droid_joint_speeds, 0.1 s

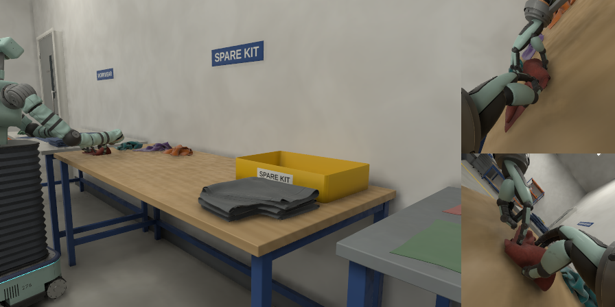R joints 37 26 -9 64 124 -95 -55, 525 -154 28, 5 50 -86, 8 86 50, 50, tips 13 9 105, 18 70 105, 3 72 105. L joints 52 5 -69 89 27 -100 107, 441 -118 11, 19 -3 -98, -97 16 -19, 0, tips 28 -65 79, 24 -92 102, 5 -33 53. Torso joints 254. Base. Camera -671 -2087 349, 79 59 -16, 60 -80 0

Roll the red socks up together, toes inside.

[0.03, 0.04, -0.19, 0.20, -0.41, 0.14, 0.19, 0.62, 0.000, 0.015, 0.000, 0.000, 0.000, 0.000, 0.000, -0.019, 0.010, 0.00, 0.00, 0.00, 0.00, 0.00, 0.00, 0.00, 1.00, 0.000, 0.000, 0.000, 0.000, 0.000, 0.000, 0.000, 0.000, 0.000, 0.000, 0.000, 0.000, 0.00]
